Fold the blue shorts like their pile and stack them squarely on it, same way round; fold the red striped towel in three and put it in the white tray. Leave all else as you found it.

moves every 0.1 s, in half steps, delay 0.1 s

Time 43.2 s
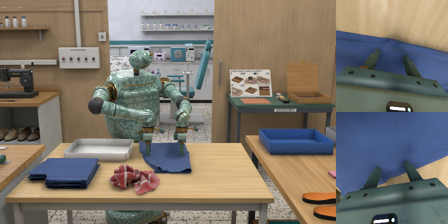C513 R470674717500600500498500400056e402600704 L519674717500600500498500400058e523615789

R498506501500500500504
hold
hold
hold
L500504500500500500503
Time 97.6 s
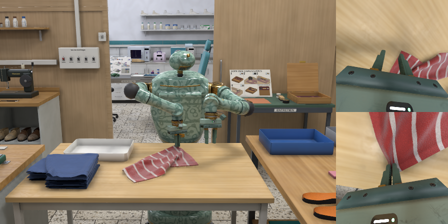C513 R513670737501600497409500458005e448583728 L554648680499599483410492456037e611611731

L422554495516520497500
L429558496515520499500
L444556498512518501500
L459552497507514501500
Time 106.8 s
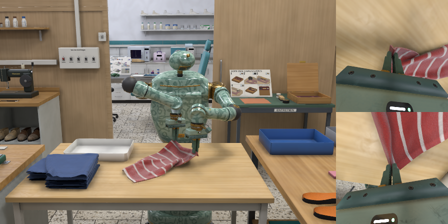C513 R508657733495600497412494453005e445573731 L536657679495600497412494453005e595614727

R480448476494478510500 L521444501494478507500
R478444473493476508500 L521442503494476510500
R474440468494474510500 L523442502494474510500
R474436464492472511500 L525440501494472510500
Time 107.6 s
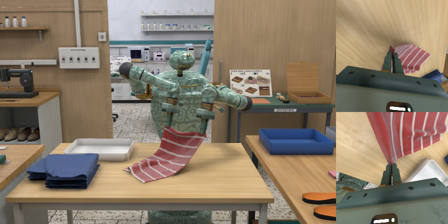C513 R498630717485597480439475425005e440553742 L546630679484597479439474425005e610601730

R482418438482470513500 L517420494483470510500e522468509
R482418433482468513500 L519418493484470512500
R483416431481468511500 L517416490483470510500
R483416431478470510500 L515416489480470509500
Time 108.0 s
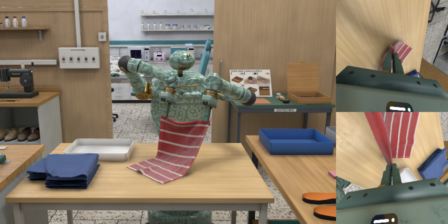C513 R494612703484592464460460417005e438545749 L550612677483592464460460418005e615593732

R485418432477474508500 L511418486479474508500
R490420432477478507500 L509420482477478507500
R493420428477480507500 L507422477477480507500
R493422430477480507500 L503424474478480506500
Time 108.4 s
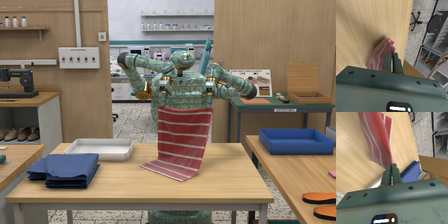C513 R491597690486585449475447419005e437542753 L552597673486584448476446419005e616586733

R497424433477480507500 L502424472478480506500
R499426436476480505500 L502426472478482504500
R498428439478484504500 L502430472478484504500
R497432442479486503500 L503432470479486503500
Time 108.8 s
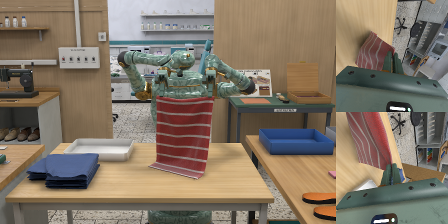C513 R490579674492574433490432427005e437540754 L552580666492573432490432427005e612578733

R498436445479490503500 L502434471479490503500
R498438450479494501500 L501438469480494500500
R500440453480496500500 L502442468480496500500
R501444455482496500500 L500444467483496501500
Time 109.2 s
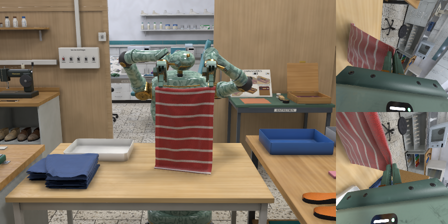C513 R489566662494563423495423437005e440541753 L553566659495563423495422437005e607574732

R501448460483494501500 L500448467483496501500
R500450462483496501500 L500448467483496501500
R501452464485496501500 L501450469485496501500
R502454466485496501500 L499454470485496501495
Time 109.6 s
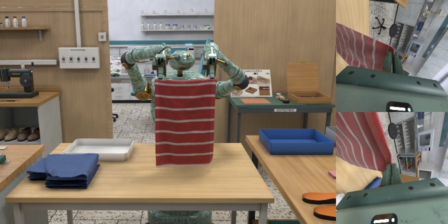C513 R489556654497554416498416446005e443541751 L553556652496554416497416446005e601571731

R500456467487496500500 L499456470485496501500
R502458471487496500500 L498460472487496500500
R501472484 L499474483
R500490496 L500490496
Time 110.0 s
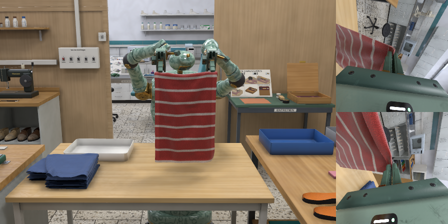C513 R489548648499548412499412452005e446542749 L552549646498548412499412452004e597569731

hold
R501500502498500501500 L501498502498500501500
hold
hold
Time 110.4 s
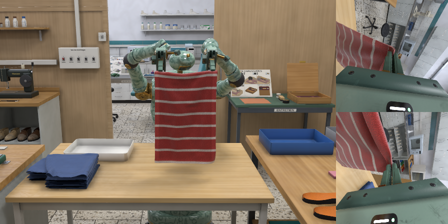C513 R489548647499547412499412453005e446543749 L552548646498547412499412453004e596568731

hold
hold
hold
hold
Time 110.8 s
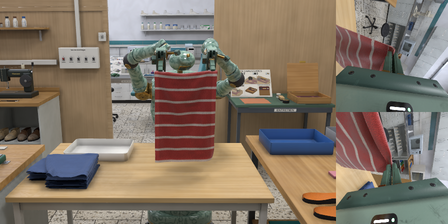C513 R489548647498547412499412453005e446543749 L552548646498547412499412453004e596568731

hold
hold
hold
hold
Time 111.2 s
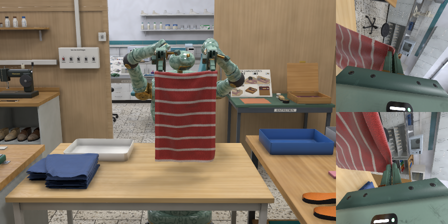C513 R489548647499547412499412453005e446543749 L552548646498547412499412453004e596568731

hold
hold
hold
hold
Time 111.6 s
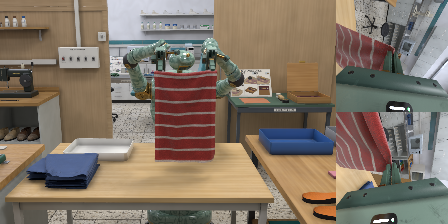C513 R489548647499547412499412453005e446543749 L552548646498547412499412453004e596568731

hold
hold
hold
hold
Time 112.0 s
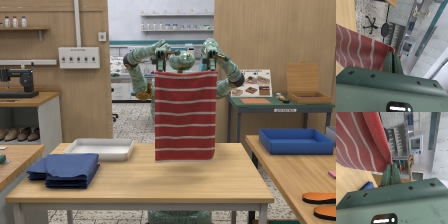C513 R489548647499547412499412453005e446543749 L552548646498547412499412453004e596568731

hold
hold
hold
hold
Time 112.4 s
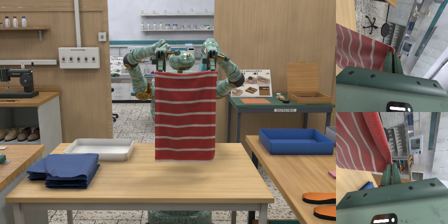C513 R489548647499547412499412453005e446543749 L552548646498547412499412453004e596568731

hold
hold
hold
hold
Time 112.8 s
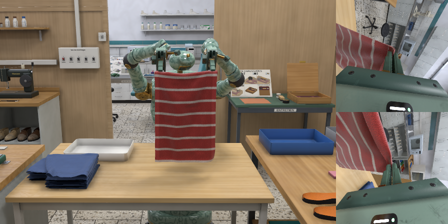C513 R489548647499547412499412453005e446543749 L552548646498547412499412453004e596568731

hold
hold
hold
hold
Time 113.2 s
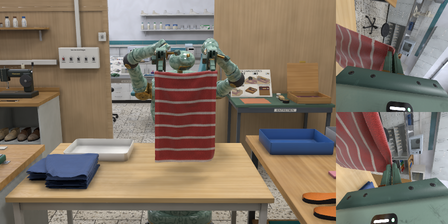C513 R489548647499547412499412453005e446543749 L552548646498547412499412453004e596568731

hold
hold
hold
hold
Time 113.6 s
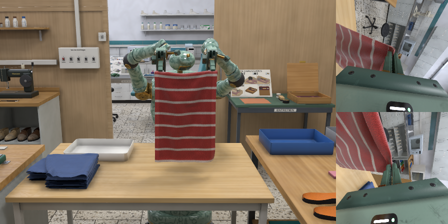C513 R489548647499547412499412453005e446543749 L552548646498547412499412453004e596568731

hold
hold
hold
hold
